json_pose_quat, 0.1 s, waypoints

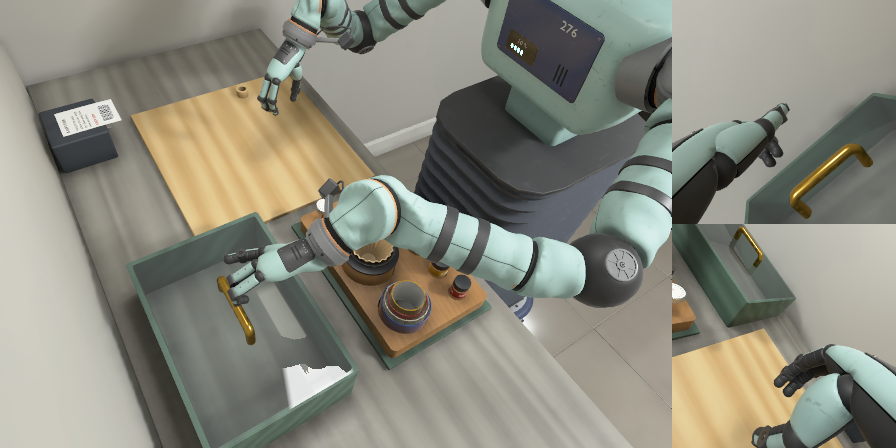R 463 -254 928, 0 0 -100, 97 25 0, 41, tips 12 12 105, 20 66 105, 6 66 105. L 686 101 936, 29 -14 -95, -96 0 -30, 0, tips 54 -80 67, 19 -68 88, 4 -71 94. Base. Camera 815 417 1529, -37 -49 -79, -85 53 8
{"right": {"position": [0.463, -0.254, 0.928], "rotation": [0.000, 0.612, 0.791, -0.001], "gripper": 0.041, "thumb": [0.012, 0.012, 0.105], "index": [0.020, 0.066, 0.105], "middle": [0.006, 0.066, 0.105]}, "left": {"position": [0.686, 0.101, 0.936], "rotation": [0.057, -0.690, 0.705, -0.155], "gripper": 0.000, "thumb": [0.054, -0.080, 0.067], "index": [0.019, -0.068, 0.088], "middle": [0.004, -0.071, 0.094]}, "base": [0.000, 0.000, 0.000]}

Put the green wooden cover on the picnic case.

{"right": {"position": [0.464, -0.254, 0.927], "rotation": [0.001, 0.613, 0.790, -0.002], "index": [0.020, 0.065, 0.105], "middle": [0.006, 0.065, 0.105]}, "left": {"position": [0.699, 0.085, 0.917], "rotation": [0.061, -0.689, 0.704, -0.161], "thumb": [0.055, -0.080, 0.067]}}
